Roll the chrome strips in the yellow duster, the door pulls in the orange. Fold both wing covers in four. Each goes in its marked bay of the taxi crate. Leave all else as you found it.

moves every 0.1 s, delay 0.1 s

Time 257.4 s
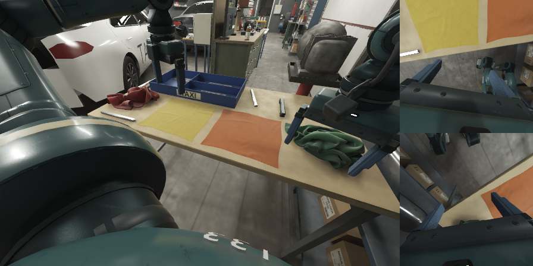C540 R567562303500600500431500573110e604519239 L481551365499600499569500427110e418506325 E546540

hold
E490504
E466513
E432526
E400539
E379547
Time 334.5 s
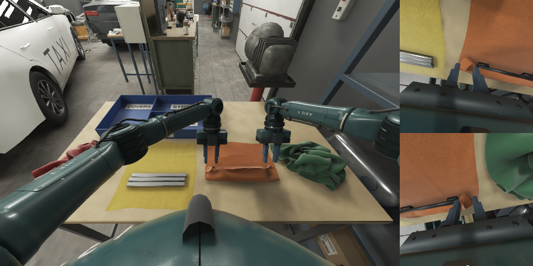C545 R574624334500587450600500499029e606552298 L516625333499589455600500498030e460567309 E500545

R499490512513500500500 L500489513513500500500
R500488512513500501500 L500488513512500500500e488489505
R500487512513500501500 L500488512512500500500
R500488511512500500500 L500488511511500500500
R500490510510500500500 L500489509509500500500
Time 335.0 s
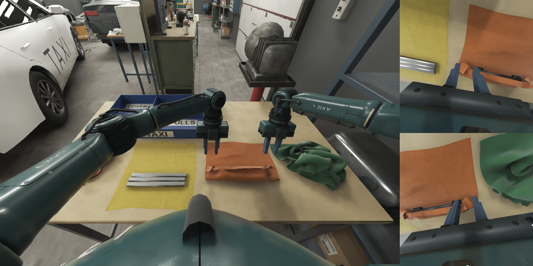C545 R574617341500597475600500499029e613546293 L516618340500598479600500498030e452562312 E500545

R500492508507500500500 L499492507507500500500
R500494505505500500500 L500495505504500500500
L500498503502500500500
L500499501
hold
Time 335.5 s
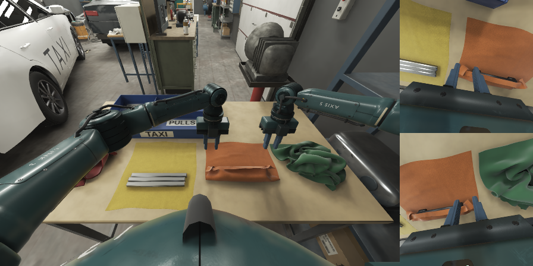C545 R574614343500598483600500499029e615545291 L516615342500599486600500498030e451560313 E500545

hold
R501502506502500500500 L500501506502500500500
R502504513504500500500 L501503513504500500497
R502506520506500500500 L501505520506500500500
R503507525508500500497 L501506526508500500500
R503508527509500500500 L501507528510499500500
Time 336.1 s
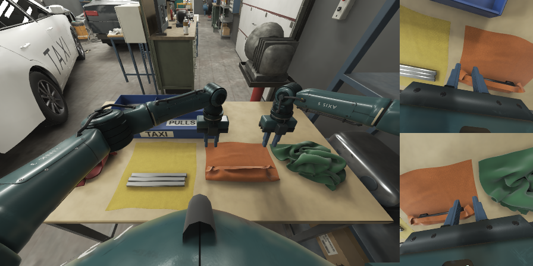C545 R575616349500599489600500499028e613546293 L516617349500600492600500498027e453560313 E500545

R503510526509500500500e494501505 L502509527510500500500
R502515522507500500500 L502514523505500500500
R502518517 L501518518500500500500
R501518510 L500517512498500500500
R500513506 L500513507
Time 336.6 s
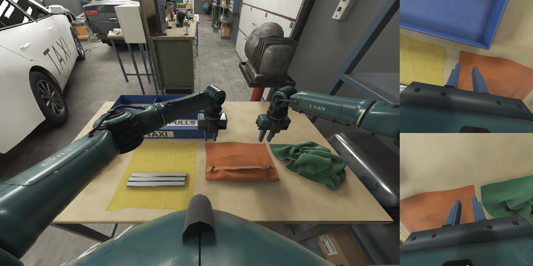C545 R576624361500600500600500498026e608549296 L517624361500600501600500499027e462561311 E500545

R500507502 L500507502499500500500
hold
hold
hold
R501506502 L500507501
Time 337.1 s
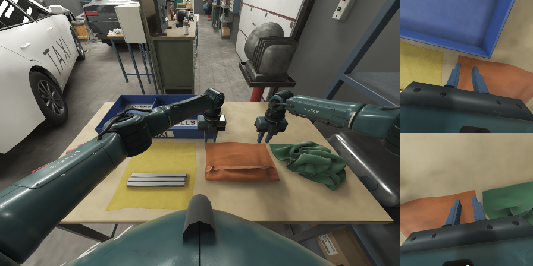C545 R576627362500600500600500498026e608550297 L517626362500600500600500499027e463561311 E500545

R502512503 L500514502
R502514503 L500517503
R502513503 L500514503501500500500
R501508502 L500509501
hold
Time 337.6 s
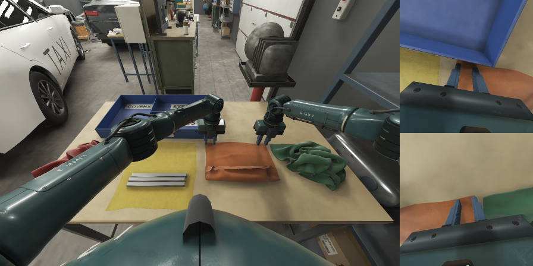C545 R577632363500600500600500498026e606553298 L517633363500600500600500499027e467563309 E500545

hold
hold
R500501500 L500500500
R500502500 L500502500
R500503500 L500503500
R500504500 L500504500
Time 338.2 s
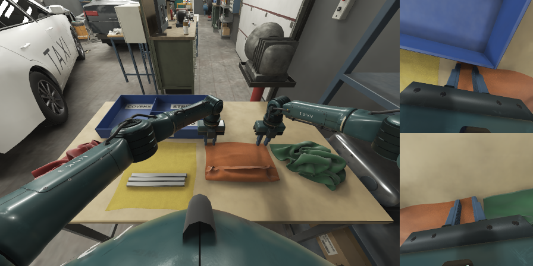C545 R577633363500600500600500498026e606553298 L517634363500600501600500499027e467564309 E500545

R500504500 L500504500
R500504500 L500504500
L500504500500500500497
hold
hold
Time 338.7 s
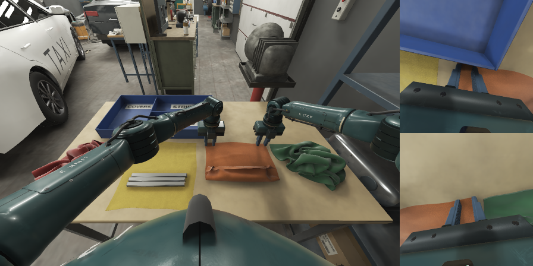C545 R577633364500600500600500498026e605554298 L517635364500600501600500499024e468564309 E500545

hold
R500504500500500499497 L500504500499500500497
R499504500
R499504500500500500494 L501504500500500500497
R499504500 L502504500
R499504500500500500496 L502504500500500500495
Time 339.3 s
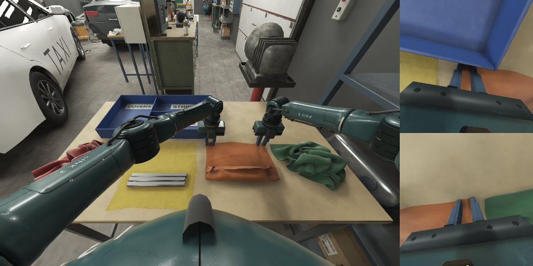C545 R576633364500600501600500498019e605554298 L517635364500600501600500498019e468564309 E500545

L502504500
R499504499499500499495 L501504500499500500496
R498504499 L502503500
R498504499499500500497 L502504500500500501497
R498504500
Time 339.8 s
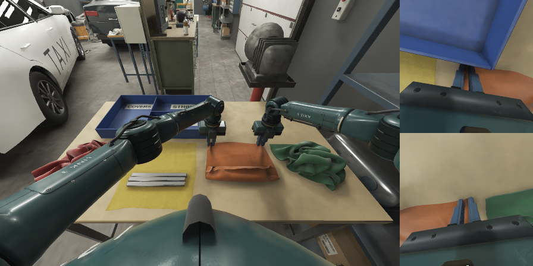C545 R576633364501600500600499498011e605554299 L518634364500600500600500498011e470564308 E500545

R499504500500500500497 L501503500500500500497
R498504499 L502503500
R498504499 L501504500
L502504500
R498504499
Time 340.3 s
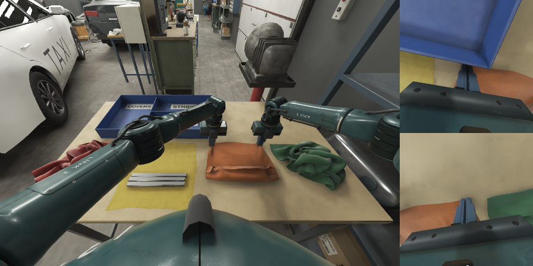C545 R575633364500600501600500498002e605554299 L519634364500600501600500498002e471564308 E500545

L501503500
hold
R499505500
hold
hold
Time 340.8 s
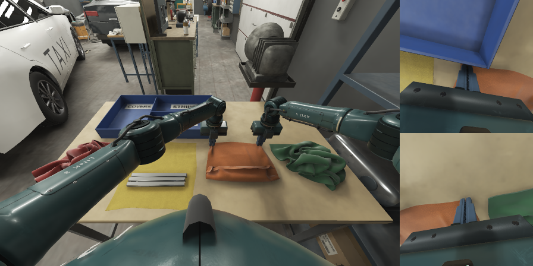C545 R575633364501600501600499498002e604554299 L520634364500600501600500498002e472564308 E500545

R499501498 L501500499
R499496497 L501495497
R500488496 L500487497499499500500
R500481496 L500480496
R500477493499499501500 L500477493
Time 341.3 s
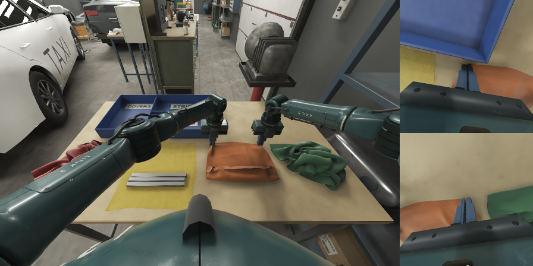C545 R574630362501600501600500498002e606552298 L520631362500600500600500499002e469563308 E500545

R499476490 L500476490
R500477487 L500476487
R500478484 L500477484499500500500
R500480481 L500480482
R500482479 L500481480
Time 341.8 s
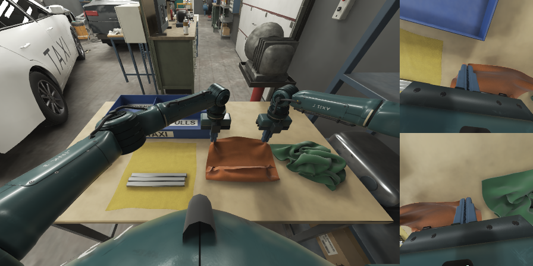C545 R574617354500600500600500499002e614545292 L520617354500600500600500499002e458560312 E500545

R500483479 L500483479e485495503
R500484478 L500484479
R500485477 L500485477
R500488476 L501487475500500500500
R500491474 L500490474
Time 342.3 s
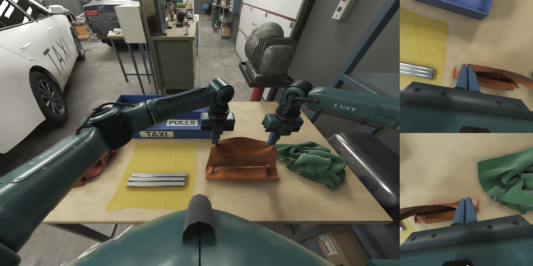C545 R574609344500600500600500499002e620542286 L519609344500600499600500499002e452559313 E500545

R500493473 L500493474
R499495473 L500495474
R499496473 L501496473
R500497473 L500497473e494501500
R500498473 L500498473
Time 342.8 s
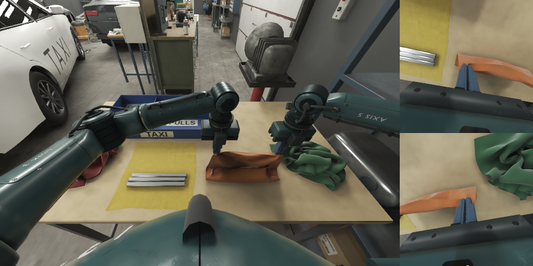C545 R574606328500600500600500499002e627541275 L519606328500600500600500499002e446560313 E500545

R500501473 L501501473
R500504473e509498485 L501504473
R500508473 L500508474
R500510474 L500510474
R500511475499500501500 L500512475
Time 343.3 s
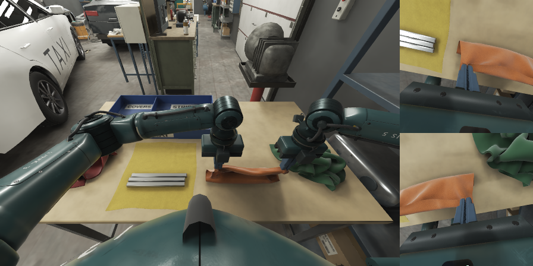C545 R574608315500600500600500499002e631541268 L519608315500600499600500499002e445563312 E500545

R500512476 L500513476
R500515477 L500515477
R499517478 L500517478
R500519480 L500519480
R500521482 L501521483
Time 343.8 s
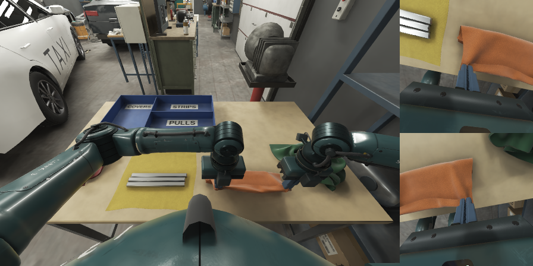C545 R573617301499600499600501499002e634544260 L519617301500600499600500499002e445571310 E500545

R500520486 L501521486
R500518489 L500518489
R500513492 L500514492
R500509494 L500509495
R500505497 L500505497
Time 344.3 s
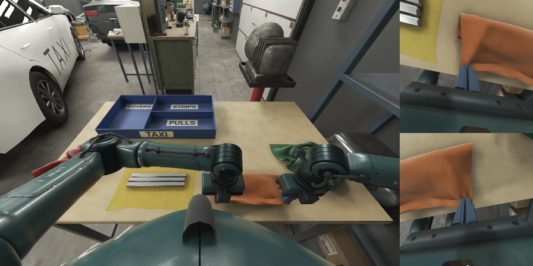C545 R573625296499600499600501499002e634546258 L519625296500600499600500499002e445575307 E500545

hold
R500500500
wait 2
R500502500 L500503500501500500500
R500505499 L500506499
R500508498501501499500 L500508498501500501500
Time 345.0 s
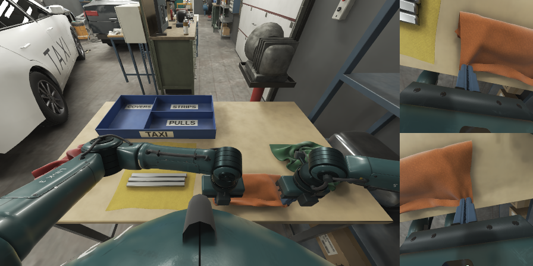C545 R573626295499600499600501499002e634547258 L519627295500600500600500499002e445576307 E500545

R500508499 L500509499501501501500
R500505499 L500507499
hold
hold
R501500500500500500505 L498500500500500500506
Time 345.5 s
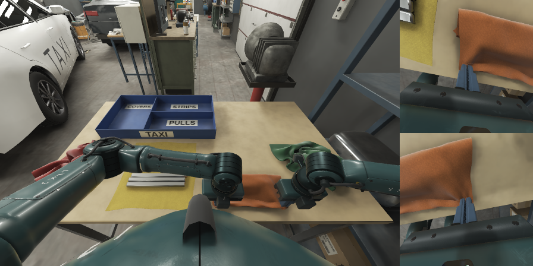C545 R573629295500600500600500498002e634548259 L519630295499600501600501498002e445578306 E500545

R502500500500500500510 L497500500500499500520e496497502
R503500500 L495500500500499499500
R503500500500500500512 L494499499500500499515
R504500500 L494494497
R505500500500499500507 L494488495
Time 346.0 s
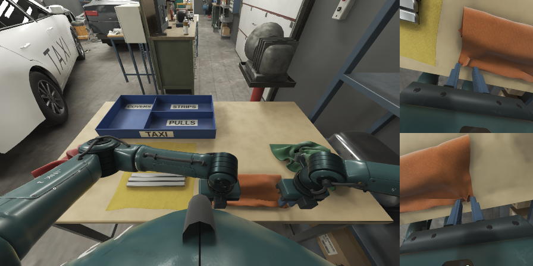C545 R575629295500600500600500498023e634547258 L517629294500600500600500499028e443577307 E500545

R505498499 L493484494
R504495498 L491483495499501500500
R502492496 L485486499499502500500
R501490495 L481489503500503500500
R501488496 L479491504500503500500
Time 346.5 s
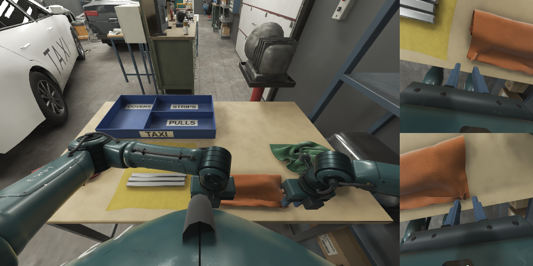C545 R577626293500600500600500499028e636546253 L510621293501600500600499496028e436573308 E500545

R501488498500499500503 L479492504500503501500
R501490502500497500500 L479492505500503501500
R502491506499494500500 L480491505500503500500
R502492509500493500500 L480491505500503500500
R502492510500493500505 L479491504500503500500
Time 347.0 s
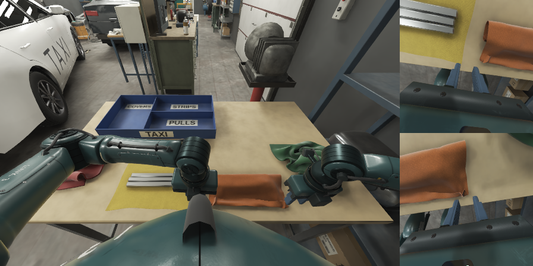C545 R577621294500600500600500505031e636545252 L500617295501600500600499491028e427571307 E500545

R502493510500494500500 L479491504500503500500
R502493510500494500500 L479492504500503500500
R502493510500493500500 L479492504500503501500
R502493510500493500504 L479491504500503501500e480488495
R502493509500494500500 L481492505500503500500
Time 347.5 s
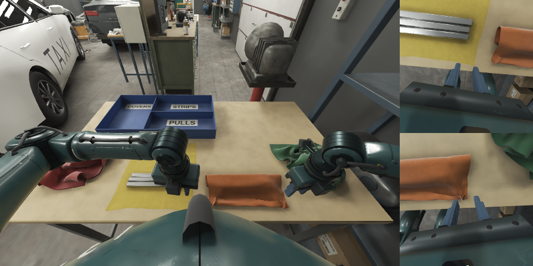C545 R579617300500600500598500517039e636544254 L488612298500600500599500485028e415567305 E500545

R502494507500495500500 L484494504499503500500
R501496506500497500500 L488495503
R501498504500498500500 L492496501500501500500
R501499502e500497502 L496498501
Re500496501
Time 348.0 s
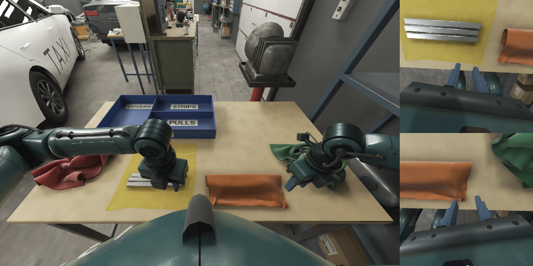C545 R579614303500600500597500524040e635543255 L482609299501600500598499481028e407562302 E500545

L500500500
hold
R500500500 L501500500500500501503
R502499501 L504500501500503501500
R504498501 L507501502500506500504
